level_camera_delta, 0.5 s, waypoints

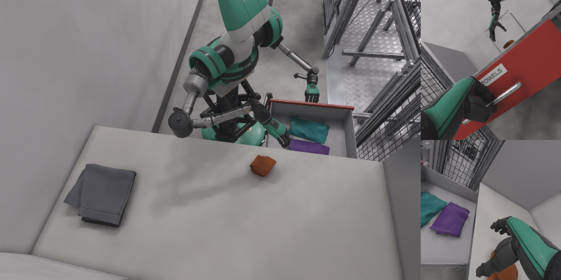R 242 1001 568, 7 100 -4, 85 -8 -53, 92, tips 15 -6 124, 21 100 125, 4 100 125, -13 101 121, -28 100 104. L 513 1228 917, -13 77 -63, 16 64 75, 0, tips 15 -39 124, 21 -52 124, 4 -50 125, -14 -54 122, -29 -54 110. Base. Camera 1950, -7 87 49, 100 8 0

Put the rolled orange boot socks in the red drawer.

R448505432504513505499t500500500i500499500m500500500r500500500l500499500 L502496500500499502501t502465481i499511496m500502499r500502499l503508497 B500500500
